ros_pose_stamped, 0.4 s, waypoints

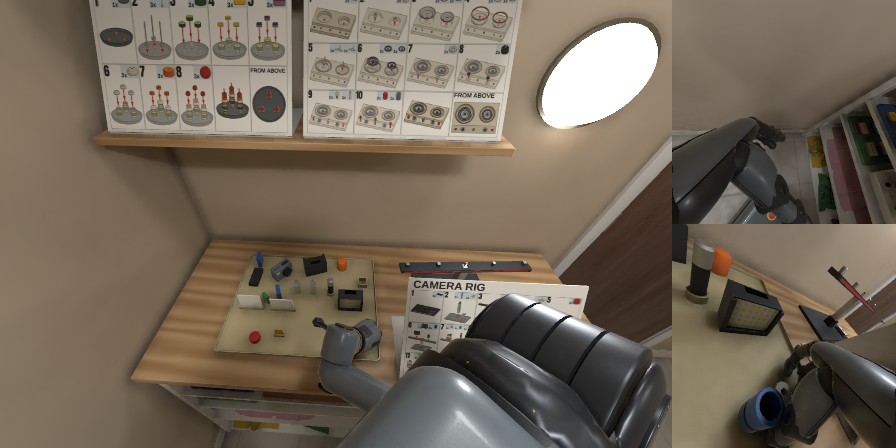R 316 -322 883, 0 0 -100, 2 -100 0, 24, tips 17 19 107, 26 73 108, 6 44 74, -13 40 67. L 245 303 725, 26 -76 -60, -49 -64 59, 96, tips 17 13 122, 29 -106 123, 6 -107 125, -18 -107 121. Base. Head -40 42. Camera 114 -53 1654, 57 -48 -67, -64 -77 0
right_pose: {position: {x: 0.3160, y: -0.3220, z: 0.8829}, orientation: {x: -1.000, y: -0.012, z: 0.002, w: 0.002}}
right_gripper: {position: 0.0236}
right_thumb: {thumb_x: 0.0174, thumb_y: 0.0187, thumb_z: 0.1071}
right_index: {index_x: 0.0264, index_y: 0.0734, index_z: 0.1084}
right_middle: {middle_x: 0.0056, middle_y: 0.0441, middle_z: 0.0744}
right_ring: {ring_x: -0.0131, ring_y: 0.0404, ring_z: 0.0667}
left_pose: {position: {x: 0.2451, y: 0.3033, z: 0.7253}, orientation: {x: 0.875, y: -0.182, z: 0.229, w: 0.386}}
left_gripper: {position: 0.0960}
left_thumb: {thumb_x: 0.0169, thumb_y: 0.0127, thumb_z: 0.1219}
left_index: {index_x: 0.0291, index_y: -0.1060, index_z: 0.1235}
left_middle: {middle_x: 0.0056, middle_y: -0.1069, middle_z: 0.1246}
left_ring: {ring_x: -0.0180, ring_y: -0.1070, ring_z: 0.1210}
base: {forward: 0.0000, left: 0.0000, turn_left: 0.000}
head: {pan: -0.697, tilt: 0.732}

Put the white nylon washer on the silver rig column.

right_pose: {position: {x: 0.3160, y: -0.3222, z: 0.8826}, orientation: {x: -1.000, y: -0.012, z: 0.003, w: 0.002}}
right_gripper: {position: 0.0190}
right_thumb: {thumb_x: 0.0174, thumb_y: 0.0237, thumb_z: 0.1071}
right_index: {index_x: 0.0264, index_y: 0.0694, index_z: 0.1085}
right_middle: {middle_x: 0.0056, middle_y: 0.0440, middle_z: 0.0752}
right_ring: {ring_x: -0.0132, ring_y: 0.0404, ring_z: 0.0662}
left_pose: {position: {x: 0.2453, y: 0.3032, z: 0.7255}, orientation: {x: 0.875, y: -0.182, z: 0.229, w: 0.385}}
